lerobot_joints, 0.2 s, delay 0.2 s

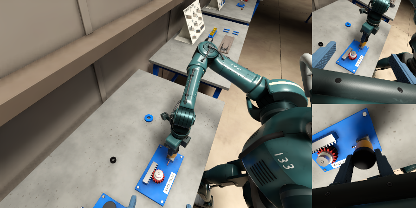R joints 105 23 -106 112 99 -74 -69, 373 -40 109, 0 2 -100, -42 -91 -2, 43. L joints 46 60 -11 106 -51 89 -35, 396 225 326, 3 -90 -44, -99 -8 9, 110. Torso joints 394. Base. Camera 419 303 736, 10 -67 -74, -97 -23 7
{"right_j1.pos": 104.9, "right_j2.pos": 23.2, "right_j3.pos": -106.4, "right_j4.pos": 112.5, "right_j5.pos": 99.3, "right_j6.pos": -74.2, "right_j7.pos": -69.3, "right_grip.pos": 39, "left_j1.pos": 45.8, "left_j2.pos": 59.6, "left_j3.pos": -10.9, "left_j4.pos": 106.3, "left_j5.pos": -51.4, "left_j6.pos": 88.6, "left_j7.pos": -35.0, "left_grip.pos": 100, "t1.pos": 394.3, "forward.pos": 0.0, "left.pos": 0.0, "turn_left.pos": 0.0}

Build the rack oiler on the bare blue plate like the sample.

{"right_j1.pos": 107.9, "right_j2.pos": 22.5, "right_j3.pos": -109.5, "right_j4.pos": 112.5, "right_j5.pos": 101.4, "right_j6.pos": -71.7, "right_j7.pos": -13.8, "right_grip.pos": 36, "left_j1.pos": 45.9, "left_j2.pos": 59.6, "left_j3.pos": -10.9, "left_j4.pos": 106.3, "left_j5.pos": -51.4, "left_j6.pos": 88.6, "left_j7.pos": -34.9, "left_grip.pos": 100, "t1.pos": 394.1, "forward.pos": -0.2, "left.pos": 0.0, "turn_left.pos": 0.0}
